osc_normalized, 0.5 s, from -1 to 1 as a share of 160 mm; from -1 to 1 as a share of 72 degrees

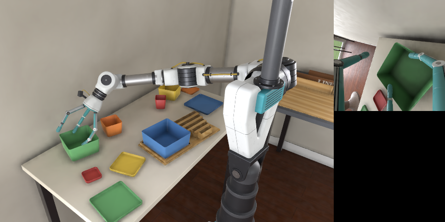R 663 358 96, 11 68 -73, -12 -72 -69, 122, tips 0 -70 200, 57 35 200, -57 35 200. Base. Camera -340 767 844, 60 -60 -53, -70 -71 1

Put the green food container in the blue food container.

[0.000, -0.001, 0.156, 0.000, 0.000, 0.000, -0.59, 0.000, 0.000, 0.000, 0.025, 0.001, -0.006, -0.020, 0.001, -0.003, 0.000, 0.000, 0.000]
